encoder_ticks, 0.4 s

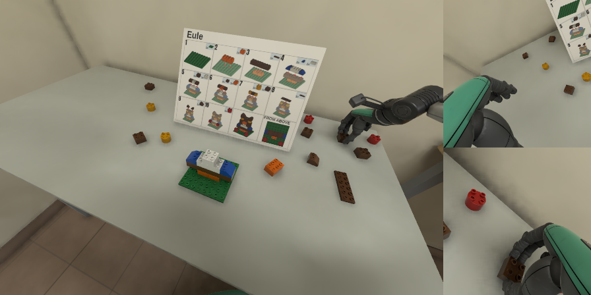R joints 132 88 -121 97 65 -53 43, 563 -523 20, 0 0 -100, 91 -42 0, 30, tips 15 22 124, 23 68 125, 6 66 126, -10 40 66, -21 39 59. L joints 122 70 -58 106 91 -99 27, 498 299 333, 0 -1 -100, -99 17 0, 96, tips 15 12 123, 21 -106 124, 4 -106 125, -13 -107 122, -28 -104 102. Torso joints 116. Base. Head -9 29. Camera 222 -14 383, 67 -14 -73, -15 -99 5
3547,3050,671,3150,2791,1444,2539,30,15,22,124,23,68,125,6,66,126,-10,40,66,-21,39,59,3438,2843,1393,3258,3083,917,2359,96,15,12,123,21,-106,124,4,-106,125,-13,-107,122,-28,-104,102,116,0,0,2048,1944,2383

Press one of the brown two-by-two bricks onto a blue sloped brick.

3563,3067,701,3182,2792,1394,2534,21,16,31,122,23,64,124,6,62,123,-10,41,65,-21,39,60,3438,2844,1394,3258,3083,917,2359,96,15,12,123,21,-106,124,4,-106,125,-13,-107,122,-28,-104,102,116,0,0,2048,1945,2383
